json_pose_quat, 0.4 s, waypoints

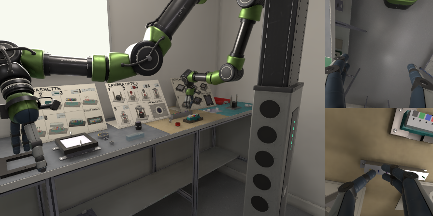R 529 -355 69, 4 6 -100, -13 99 5, 12, tips 0 -15 146, 12 14 146, -12 14 146. L 253 740 165, 0 0 -100, -100 0 0, 126, tips 0 75 145, 12 -74 147, -12 -74 147. Base. Camera -284 863 379, 65 -73 -21, -75 -66 -1
{"right": {"position": [0.529, -0.355, 0.069], "rotation": [0.022, -0.062, 0.997, 0.027], "gripper": 0.012, "thumb": [0.000, -0.015, 0.146], "index": [0.012, 0.014, 0.146], "middle": [-0.012, 0.014, 0.146]}, "left": {"position": [0.253, 0.740, 0.165], "rotation": [0.001, 0.707, -0.707, 0.000], "gripper": 0.126, "thumb": [0.000, 0.075, 0.145], "index": [0.012, -0.074, 0.147], "middle": [-0.012, -0.074, 0.147]}, "base": [0.000, 0.000, 0.000]}

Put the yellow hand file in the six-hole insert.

{"right": {"position": [0.544, -0.377, 0.047], "rotation": [0.024, -0.053, 0.998, 0.023]}, "left": {"position": [0.253, 0.741, 0.165]}}
